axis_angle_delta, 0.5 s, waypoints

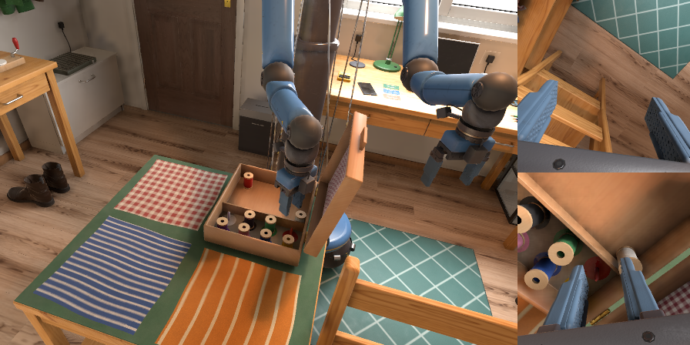R 567 -212 869, 0 0 -100, -54 84 0, 36. L 622 141 995, 0 0 -100, 0 100 0, 94. Base. Camera 1171 -422 1465, -77 15 -62, 13 99 8

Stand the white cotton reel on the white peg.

right position: -0.7 3.1 -0.2; rotation: 0.01 0.00 1.00 33.8
left position: 0.0 0.0 0.0
